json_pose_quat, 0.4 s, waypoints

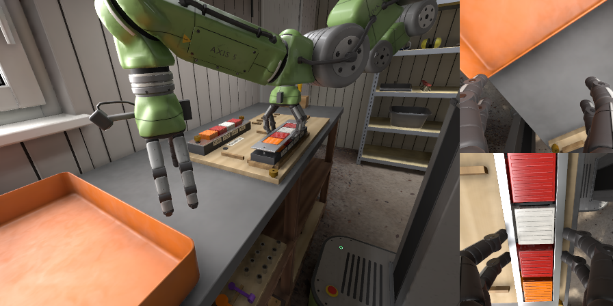R 373 147 926, 0 -1 -100, -100 2 0, 70, tips 19 -44 146, 18 42 146, -18 42 146, -18 -44 147. L 413 597 967, 0 0 -100, 83 -56 0, 126, tips 18 74 147, 18 -74 147, -18 -74 147, -18 74 147. Base. Camera 144 801 1152, 52 -75 -40, -83 -55 -6
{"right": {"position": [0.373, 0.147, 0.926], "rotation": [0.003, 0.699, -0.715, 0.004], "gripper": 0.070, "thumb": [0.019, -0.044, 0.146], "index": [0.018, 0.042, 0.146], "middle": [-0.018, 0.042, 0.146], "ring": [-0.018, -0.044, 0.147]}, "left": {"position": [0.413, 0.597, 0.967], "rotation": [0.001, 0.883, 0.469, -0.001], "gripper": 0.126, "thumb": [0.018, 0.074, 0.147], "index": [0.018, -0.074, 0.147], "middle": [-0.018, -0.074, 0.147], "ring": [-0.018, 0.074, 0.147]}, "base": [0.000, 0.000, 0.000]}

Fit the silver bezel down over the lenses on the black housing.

{"right": {"position": [0.373, 0.147, 0.922], "rotation": [-0.001, 0.703, -0.711, -0.002], "gripper": 0.055, "thumb": [0.019, -0.035, 0.146], "index": [0.018, 0.026, 0.145], "middle": [-0.018, 0.026, 0.145], "ring": [-0.018, -0.025, 0.144]}}
